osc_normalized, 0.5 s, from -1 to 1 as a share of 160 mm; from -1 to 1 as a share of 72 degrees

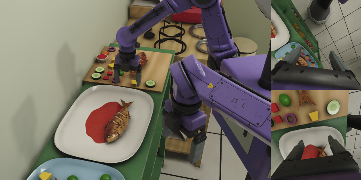R 406 -402 85, 0 1 -100, -90 44 0, 82. L 370 140 266, 0 0 -100, -37 93 0, 94. Base. Camera 589 638 844, -16 -78 -61, -98 21 0

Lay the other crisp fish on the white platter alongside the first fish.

[-0.286, -0.668, -0.005, 0.000, -0.001, 0.009, -0.74, 0.000, 0.000, 0.000, 0.000, 0.000, 0.000, -1.00, 0.000, 0.000, 0.000]
